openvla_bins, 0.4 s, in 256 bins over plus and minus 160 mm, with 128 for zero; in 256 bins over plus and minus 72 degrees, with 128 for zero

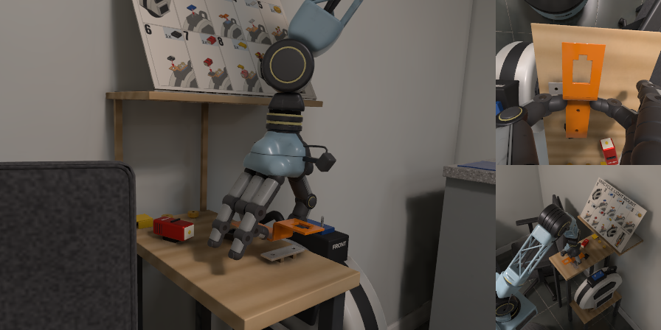R 46 118 648, -7 99 13, -77 3 -63, 35, tips 0 -30 158, 30 106 171, 0 29 160, -30 102 173. Base. Camera 1059, 3 -99 -15

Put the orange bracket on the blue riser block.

175 119 184 128 128 128 34 128 129 128 128 120 132 128 127 128 128 124 130 128 128 128
